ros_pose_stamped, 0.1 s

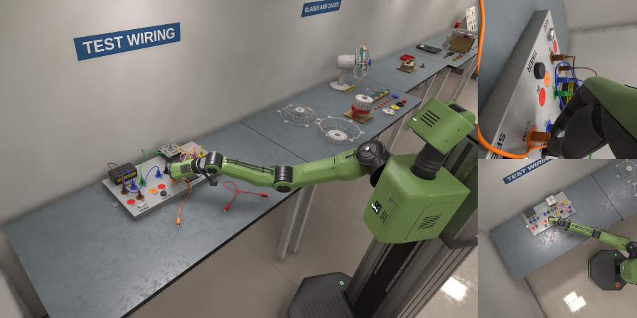R 719 -499 66, 23 -72 -66, 97 23 8, 0, tips 14 38 124, 17 55 126, 7 44 66, -10 41 59. Base. Camera 771 548 957, -24 -76 -61, -97 23 9
pose: {position: {x: 0.7189, y: -0.4987, z: 0.0661}, orientation: {x: 0.576, y: 0.706, z: -0.226, w: 0.345}}
gripper: {position: 0.0000}
thumb: {thumb_x: 0.0140, thumb_y: 0.0384, thumb_z: 0.1238}
index: {index_x: 0.0172, index_y: 0.0551, index_z: 0.1259}
middle: {middle_x: 0.0067, middle_y: 0.0435, middle_z: 0.0665}
ring: {ring_x: -0.0098, ring_y: 0.0415, ring_z: 0.0593}
base: {forward: 0.0000, left: 0.0000, turn_left: 0.000}

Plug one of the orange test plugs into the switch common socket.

pose: {position: {x: 0.7157, y: -0.5008, z: 0.0479}, orientation: {x: 0.576, y: 0.709, z: -0.232, w: 0.335}}
thumb: {thumb_x: 0.0156, thumb_y: 0.0444, thumb_z: 0.1218}
index: {index_x: 0.0175, index_y: 0.0459, index_z: 0.1230}
middle: {middle_x: 0.0067, middle_y: 0.0436, middle_z: 0.0687}
ring: {ring_x: -0.0098, ring_y: 0.0413, ring_z: 0.0605}
base: {forward: -0.0001, left: 0.0000, turn_left: 0.000}
